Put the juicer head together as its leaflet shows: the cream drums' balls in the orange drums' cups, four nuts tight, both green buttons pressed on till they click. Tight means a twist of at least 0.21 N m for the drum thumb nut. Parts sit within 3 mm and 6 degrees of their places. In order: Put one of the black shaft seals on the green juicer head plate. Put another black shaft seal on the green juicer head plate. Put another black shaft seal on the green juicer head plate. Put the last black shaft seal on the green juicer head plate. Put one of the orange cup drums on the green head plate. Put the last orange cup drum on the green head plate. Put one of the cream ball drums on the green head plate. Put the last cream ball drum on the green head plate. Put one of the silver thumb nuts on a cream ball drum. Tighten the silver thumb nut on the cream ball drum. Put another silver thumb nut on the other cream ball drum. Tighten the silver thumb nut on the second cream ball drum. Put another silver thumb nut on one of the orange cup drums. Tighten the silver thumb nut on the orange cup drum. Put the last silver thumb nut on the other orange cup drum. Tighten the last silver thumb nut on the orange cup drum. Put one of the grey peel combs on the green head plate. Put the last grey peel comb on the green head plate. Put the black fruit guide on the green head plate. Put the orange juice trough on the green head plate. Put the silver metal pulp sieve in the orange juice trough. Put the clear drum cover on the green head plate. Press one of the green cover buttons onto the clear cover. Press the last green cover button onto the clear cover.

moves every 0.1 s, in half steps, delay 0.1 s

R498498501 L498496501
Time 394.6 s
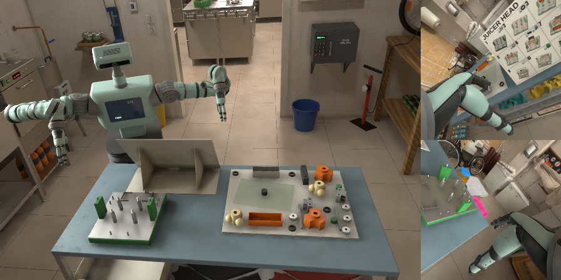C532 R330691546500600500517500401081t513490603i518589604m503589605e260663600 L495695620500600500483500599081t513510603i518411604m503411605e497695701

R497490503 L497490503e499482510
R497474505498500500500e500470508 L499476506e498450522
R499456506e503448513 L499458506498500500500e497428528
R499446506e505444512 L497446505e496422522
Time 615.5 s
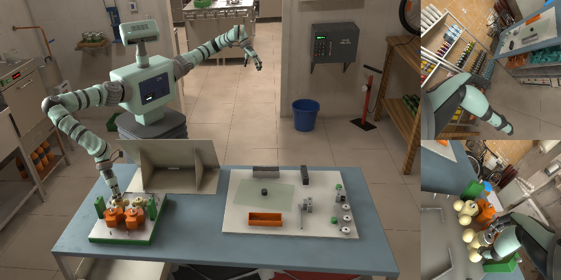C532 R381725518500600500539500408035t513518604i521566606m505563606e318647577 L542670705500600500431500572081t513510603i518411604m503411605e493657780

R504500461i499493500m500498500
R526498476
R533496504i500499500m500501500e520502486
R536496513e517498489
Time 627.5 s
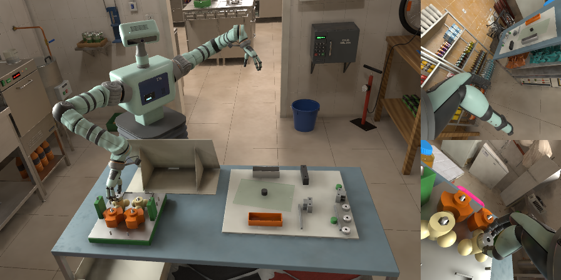C532 R384726517500600500458500409019t506523604i521554605m505556605e332651569 L541670705500600500431500572081t513510603i518411604m503411605e493657780

hold
Rt516530486
hold
Rt510518495i498491497m500490496
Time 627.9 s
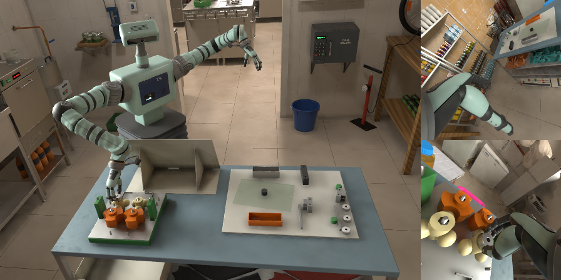C532 R384726517500600500458500409019t507523604i521554605m505556605e332651569 L541670705500600500431500572081t513510603i518411604m503411605e493657780

Rt500502500i500499500m500499500
Rt499499500i500501500m500501500
Rt500499500i499502500m500502500
Rt501499500i499502500m500502500
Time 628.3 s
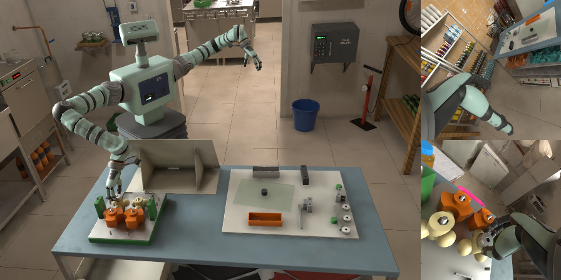C532 R383726517500600500458500409022t506521604i522556605m505557606e332651569 L541670705500600500431500572081t513510603i518411604m503411605e493657780

R499498502t501498500i500502500m500502500
Rt503492500i500507500m500507500
Rt504494500i499507499
Rt505496501i499504500m500504500
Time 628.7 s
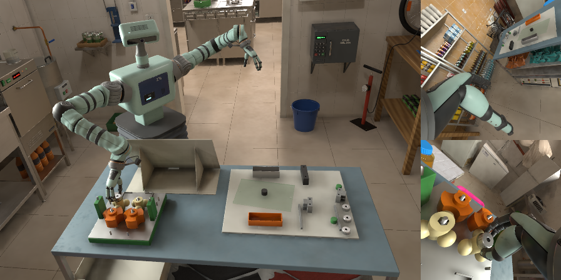C532 R384726517500600500458500409032t508517604i522561605m505562606e332651569 L541670705500600500431500572081t513510603i518411604m503411605e493657780

Ri499501500
R497496501500488500500t502501500
R497498501500458500500t501501500
R497498503500436500500
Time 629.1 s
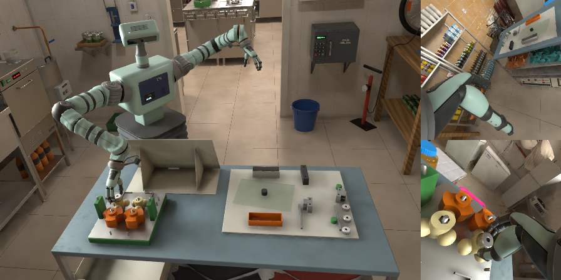C532 R383726517500600500465500406036t512515605i520563605m505564606e331651569 L541670705500600500431500572081t513510603i518411604m503411605e493657780

R497496503501428498500t501500500
R497496501501440498500
R497496501499468497500
hold
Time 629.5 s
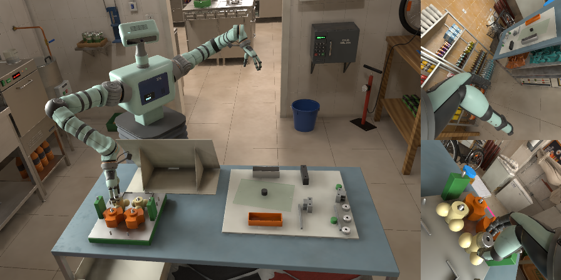C532 R383726517500600500510500401036t513515605i520563605m505564606e323649574 L541669705500600500431500572081t513510603i518411604m503411605e493657780

hold
Rt500505500i500495500m500494499
hold
Rt500505500i500495500m500494500
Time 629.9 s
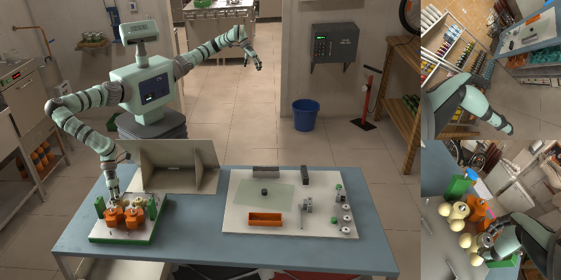C532 R383726517500600499512499401034t513516605i520563605m505563606e322649574 L541670705500600500431500572081t513510603i518411604m503411605e493657780

Rt500504500i500495500m500495500
Rt500504500i500495500m500495500
Rt500502500i499500500m500499500
R499498502t501511497i499495498m500495498
Rt502522493i498490497m500490496
Rt503531487i498484495m499485493
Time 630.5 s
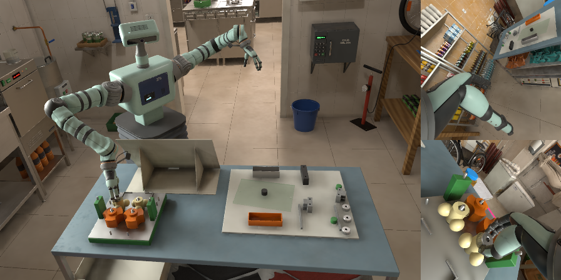C532 R383726517500600500512499401023t513521604i520557605m505557605e322649574 L541670705500600500431500572081t513510603i518411604m503411605e493657780

hold
R499498502500510500500t504530487i498484495m499484493
R499498502500530500500
R500498500500544500500t503524491i498487496m501488495
R498498499502548501500i497487496
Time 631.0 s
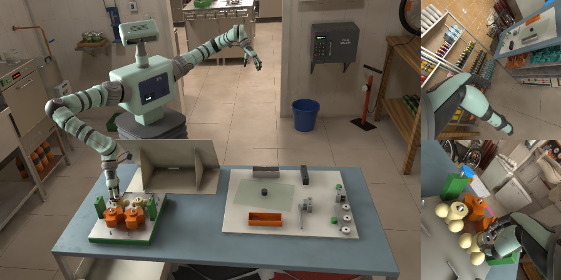C532 R383726517500600499501499400020t511523604i521556605m504556605e324649573 L541670705500600500431500572081t513510603i518411604m503411605e493657780

R497498501500548500500t507527489i497486495m500486494
R497498501500550500500t509530487i496485495m499484493
R497498501500540500500t511530487
R497496501499520502500t514529487
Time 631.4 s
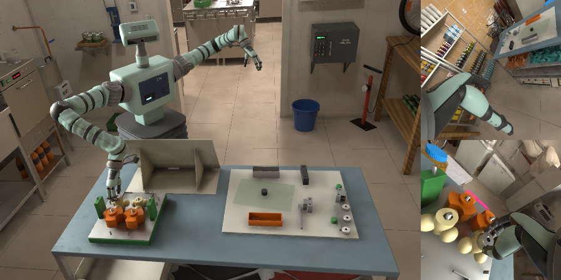C532 R384726517501600500465500406019t505524603i521555605m505556605e330651570 L541670705500600500431500572081t513510603i518411604m503411605e493657780

Rt515529487i497485495
hold
Rt516529487
R497496501t510517495i497491497m500491497
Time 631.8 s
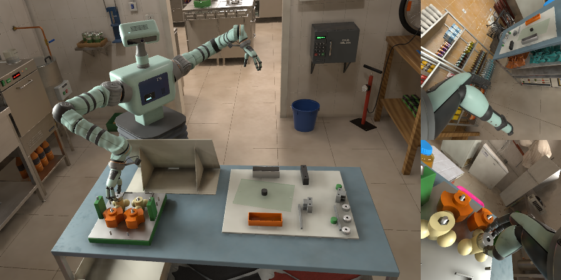C532 R383726517500600499458499409018t505524603i522555605m504555605e332652569 L541670705500600500431500572081t513510603i518411604m503411605e493657780

Rt500501500i499499500m500499500
Rt499499500i499501500m500501500
Rt500499500i499502500m500502500
Rt501499500i500502500m500502500
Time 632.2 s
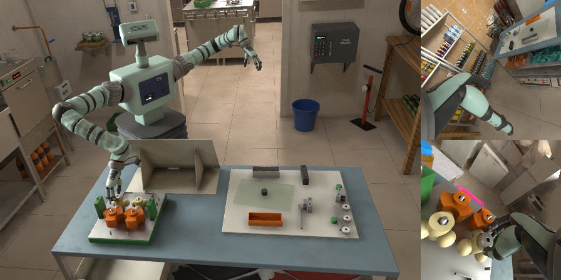C532 R383726517500600499458499409022t504522603i522557605m504557605e332652569 L541670705500600500431500572081t513510603i518411604m503411605e493657780

Rt501498500i500502500m500503500
Rt504492500i500507500m500507500
Rt506492501i499507500m501505500
Rt506495501i499504500
Rt505499501m501501500
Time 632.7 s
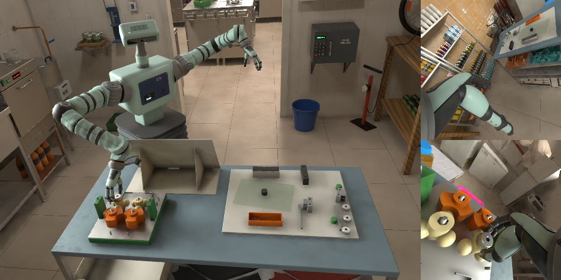C532 R383726517500600499457499410034t507516604i521563605m504563605e332652569 L541670705500600500431500572081t513510603i518411604m503411605e493657780

Ri499499500
hold
hold
R506476496500494500500t501499500i500501500m500501500
R516454491500486500500m500502500
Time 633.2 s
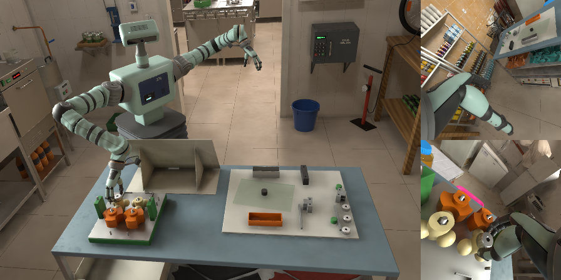C532 R383726517500600499457499410036t512515605i520563605m505563605e332652569 L541670705500600500431500572081t513510603i518411604m503411605e493657780

R527442485500478500500
R537438480500472500500t500499500i500501500
R543440476501470498500
R543444476501472498500
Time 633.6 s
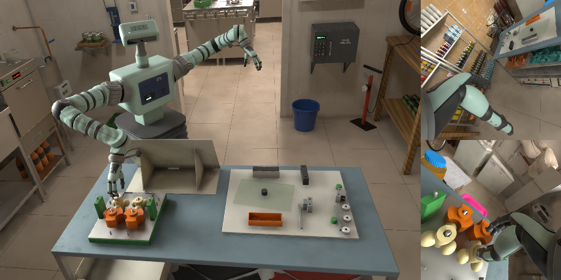C532 R389714514499600500472500404038t513514605i520564605m505565605e332649569 L541670705500600500431500572081t513510603i518411604m503411605e493657780

R538452478500474500500
R532460482498478499500
R525468486498484499500
R517476489500488500500
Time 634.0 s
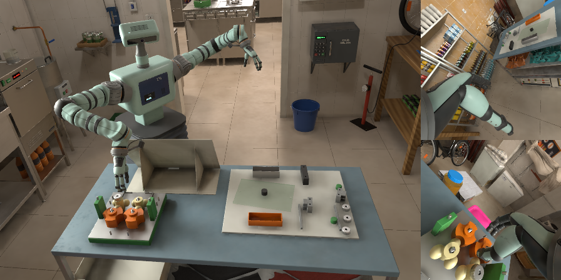C532 R397705509500600500489500401039t513514605i520565605m505565605e336647568 L541670705500600500431500572081t513510603i518411604m503411605e493657780

R508486496
hold
hold
hold
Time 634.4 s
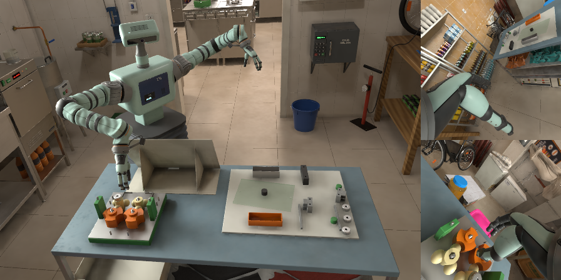C532 R401701507500600500496500400039t513514605i520565605m505565605e337646568 L541670705500600500431500572081t513510603i518411604m503411605e493657780

hold
hold
R498498499
hold
R497498501
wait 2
B501500501
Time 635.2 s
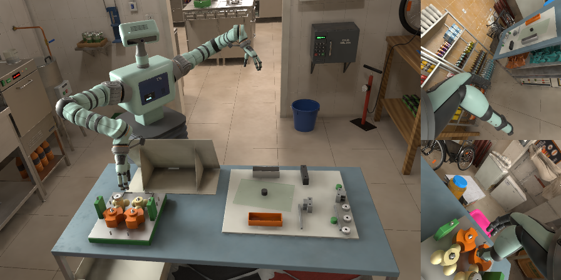C532 R401702507500600500496500400039t513514605i520565605m505565605e337646568 L541670705500600500431500572081t513510603i518411604m503411605e493657780

B507504505
B517510514
B529517524
B539523533
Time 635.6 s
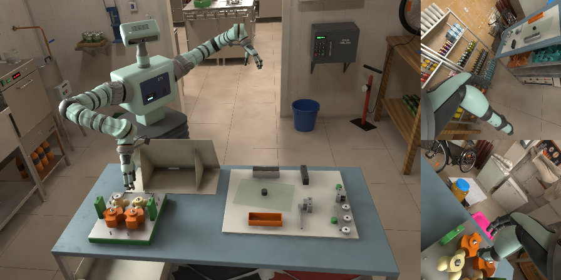C532 R410701506501600500499500400039t513514605i520565605m505565605e344647566 L544668708501600500429501570081t513510603i518411604m503411605e495657781

B546527539
B550530542
B551531543
B549529541
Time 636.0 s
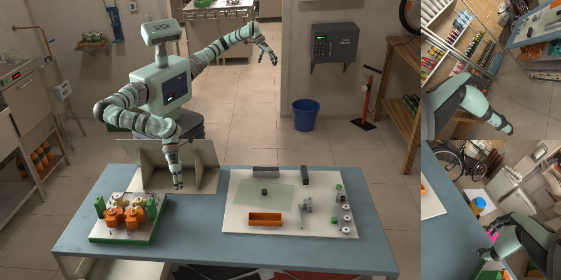C532 R458702503499600500511500401039t513514605i520565605m505565605e380646555 L567670719500600500421500561081t513510603i518411604m503411605e505657786

B544526537
B536521530
B525514521
B513507511
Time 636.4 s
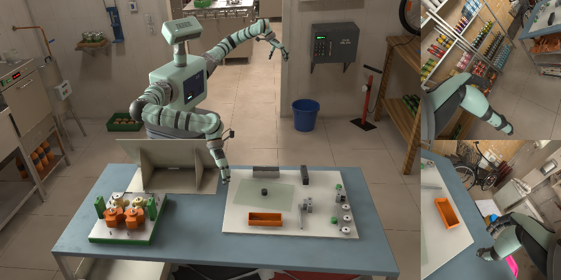C532 R494702505499600500521500402039t513514605i520565605m505565605e416646549 L582670732500600500415500553081t513510603i518411604m503411605e515657793

R485496497500500497500 B508502506
B513500509
R497500498 B524499517
B536499525
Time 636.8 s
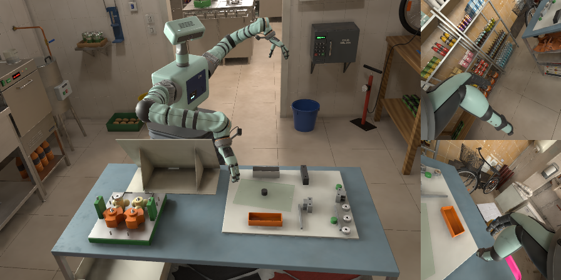C532 R504700506501600499525499403039t513514605i520565605m505565605e425646547 L583668735501600499413501550081t513510603i518411604m503411605e517657793

B547499532
B554499537
B558500540
B558500540
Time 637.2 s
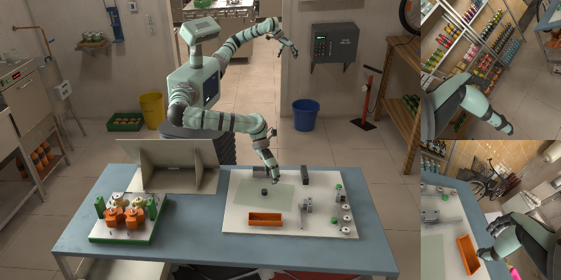C532 R543702501500600500534500406039t513514605i520565605m505565605e456647535 L598670737500600500409500541081t513510603i518411604m503411605e523656789

B555500538
B550499535
B542499530
B532500523
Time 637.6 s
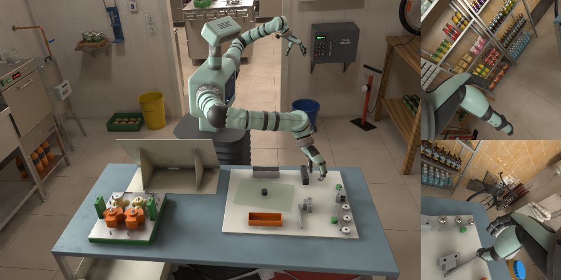C532 R578702501500600500544500410039t513514605i520565605m505565605e493646525 L609670742500600500405500531081t513510603i518411604m503411605e530657786

B521500514
hold
hold
hold
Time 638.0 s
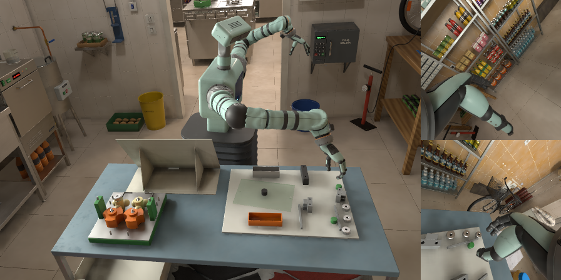C532 R595702503500600500548500412039t513514605i520565605m505565605e508646523 L615670745500600500404500527081t513510603i518411604m503411605e533658785

hold
hold
hold
hold
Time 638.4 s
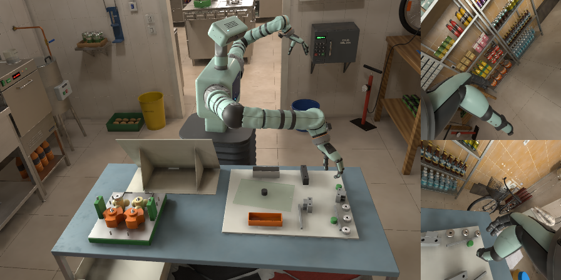C532 R594701503500600500548500412039t513514605i520565605m505565605e508646523 L614670745500600500404500527081t513510603i518411604m503411605e534657785

hold
hold
hold
E497500
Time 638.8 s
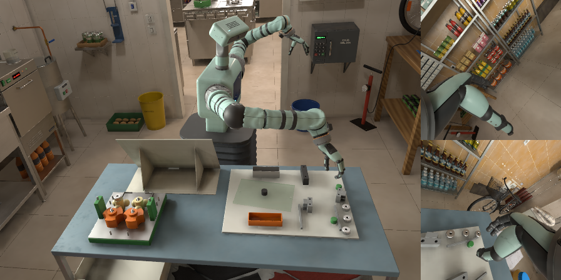C532 R594701503500600500548500412039t513514605i520565605m505565605e508646523 L614669745500600500404500527081t513510603i518411604m503411605e534657785

E480500
E450500
E416500
E389500
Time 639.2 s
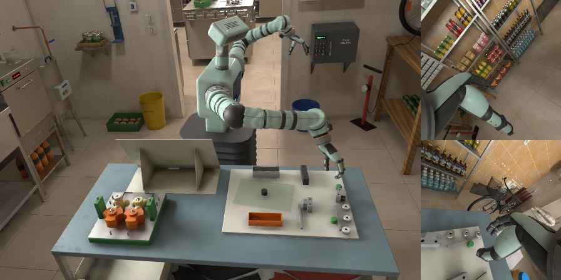C532 R594702503500600500548500412039t513514605i520565605m505565605e508646523 L614670745500600500404500527081t513510603i518411604m503411605e534657785

E376500
E379500
E397500
E430500
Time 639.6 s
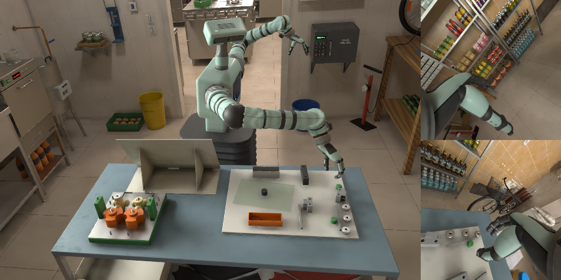C532 R594701503500600500548500412039t513514605i520565605m505565605e508646523 L614670745500600500404500527081t513510603i518411604m503411605e534657785

hold
hold
hold
hold
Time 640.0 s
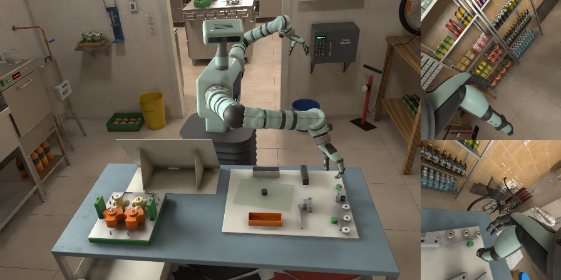C532 R594702503500600500548500412039t513514605i520565605m505565605e508646523 L614670745500600500404500527081t513510603i518411604m503411605e534657785

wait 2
R500502500500498500500
R512520501500490500500
R526542500500482500500
R538560499500476500500
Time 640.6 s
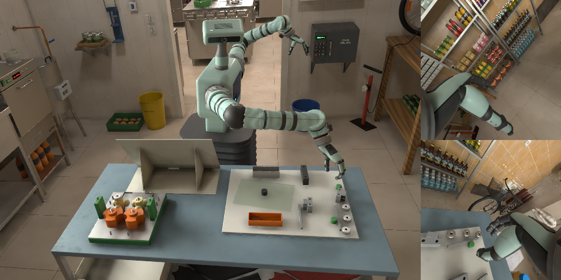C532 R595704503500600500551500414039t513514605i520565605m505565605e509647523 L614670745500600500404500527081t513510603i518411604m503411605e534657785

R544570497500472498500
R544570497500470498500
R538564499500472498500
R530556500500476498500
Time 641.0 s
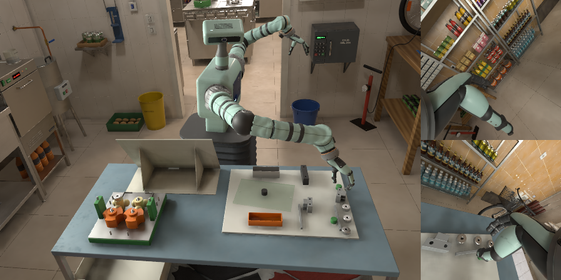C532 R605718502499600500567501426039t513514605i520565605m505565605e517656524 L614670745500600500404500527081t513510603i518411604m503411605e534657785

R524546500498482498500
R516536501498486498500
R508526501500490498500
R502514500
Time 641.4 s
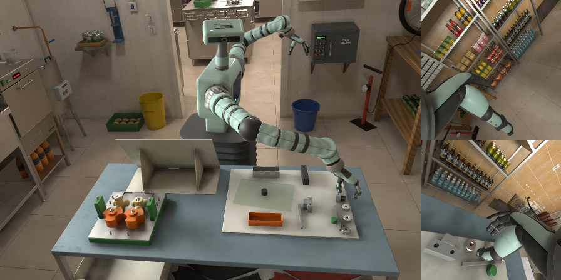C532 R611730502500600500577500436039t513514605i520565605m505565605e522663525 L614670745500600500404500527081t513510603i518411604m503411605e534657785

R500506500
hold
hold
hold
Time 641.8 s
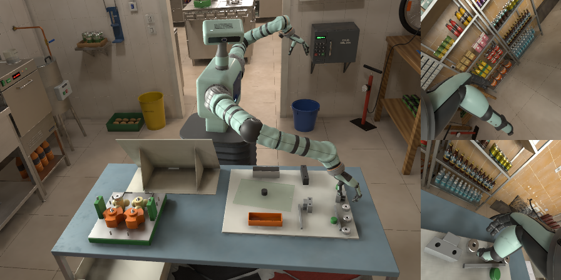C532 R611732502500600500578500438039t513514605i520565605m505565605e523665526 L614670745500600500404500527081t513510603i518411604m503411605e534657785

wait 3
R498518500
R498540500
R498548498
R498548498
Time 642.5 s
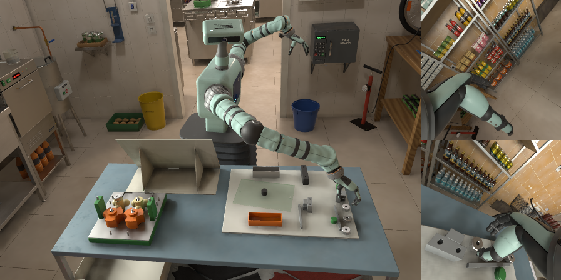C532 R611737502500600500578500438039t513514605i520565605m505565605e523667526 L614670745500600500404500527081t513510603i518411604m503411605e534657785

R498536500500500500500
R498524500
R498512502
hold
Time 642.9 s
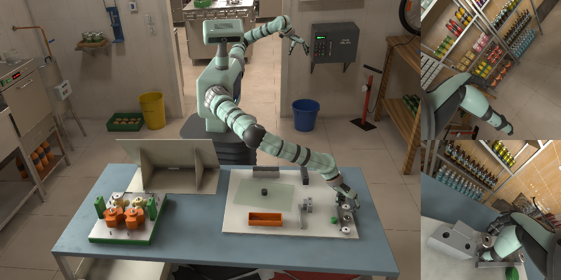C532 R611746502500600500578500438039t513514605i520565605m505565605e525672527 L614670745500600500404500527081t513510603i518411604m503411605e534657785

hold
Rt500503500i500497500m500497500
Rt500506500i500495500m500495500
Ri500495500
Rt500505500i500495500m500495500
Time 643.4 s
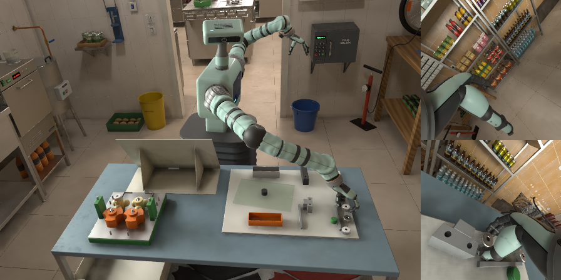C532 R611746502500600500578500438032t513517605i520562605m505562605e526673528 L614670745500600500404500527081t513510603i518411604m503411605e534657785

Rt500505500i500495500m500495500
Ri500495500m500495500
Rt500500499i500499500m500495500
Rt500502499i500499499m500499499
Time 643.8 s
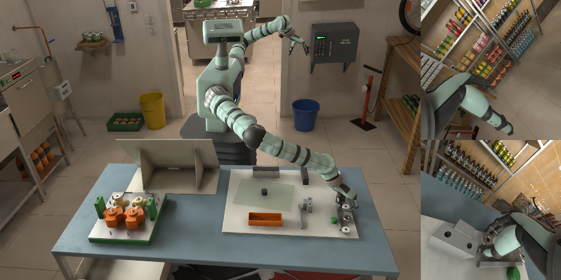C532 R611746502500600500578500438024t513520605i520558606m505557605e525673527 L614670745500600500404500527081t513510603i518411604m503411605e534657785

Rt500507498i499497499m500499499
Rt501512498i499495499m500498499
R498496500t501509498i499496499
hold
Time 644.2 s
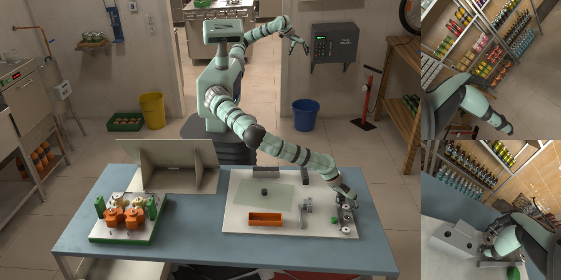C532 R611746502500600500578500438023t513522604i520557605m505557605e525673527 L614670745500600500404500527081t513510603i518411604m503411605e534657785

Rm500496499
R498490500i500495499
R498484500
R498480500t500508498
